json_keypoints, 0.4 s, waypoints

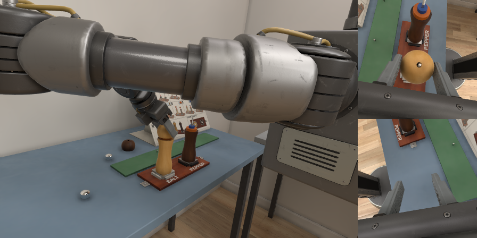R 441 -243 162, 5 64 -76, 100 -8 0, 52. L 444 153 164, -3 -64 -77, -100 4 0, 55. Camera -19 605 392, 65 -71 -28, -72 -69 9
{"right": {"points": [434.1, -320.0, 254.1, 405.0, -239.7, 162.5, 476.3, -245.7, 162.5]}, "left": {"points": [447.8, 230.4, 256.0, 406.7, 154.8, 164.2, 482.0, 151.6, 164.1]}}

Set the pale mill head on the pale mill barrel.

{"right": {"points": [434.0, -319.7, 254.2, 404.8, -239.4, 162.6, 476.2, -245.4, 162.6]}, "left": {"points": [446.9, 230.6, 248.8, 410.8, 154.8, 157.0, 476.2, 152.0, 157.0]}}
